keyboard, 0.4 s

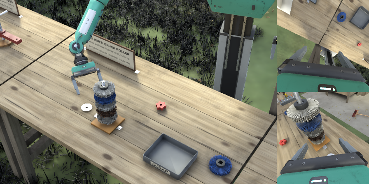R -271 1364 1497, 31 61 -73, -92 0 -39, 110. L 543 1032 1280, 0 100 0, -95 0 32, 110. Camera 1518, -2 68 73, 100 3 0

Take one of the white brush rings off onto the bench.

R> d30 r82 s25 q12
